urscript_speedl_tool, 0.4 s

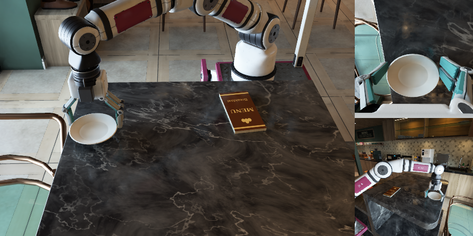R -212 623 739, 1 100 0, 100 -1 3, 112. Camera 648, 0 64 77, 100 0 0

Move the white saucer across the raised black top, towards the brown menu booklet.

speedl(in_tool([0.018, 0.017, -0.045, 0.00, 0.00, 0.00]), a=5)
rq_move(38)
